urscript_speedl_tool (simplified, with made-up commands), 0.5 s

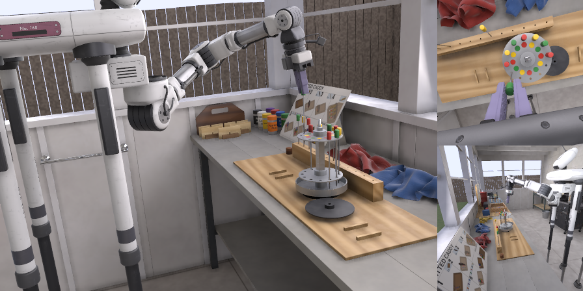R 253 190 1300, 18 98 5, 28 0 -96, 13. Base. Camera 1376, -2 26 97, 100 8 0

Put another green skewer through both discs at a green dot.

speedl(in_tool([-0.036, -0.001, 0.181, 0.00, 0.00, 0.00]), a=5)
rq_move(237)
set_base([0.000, 0.000, 0.000])
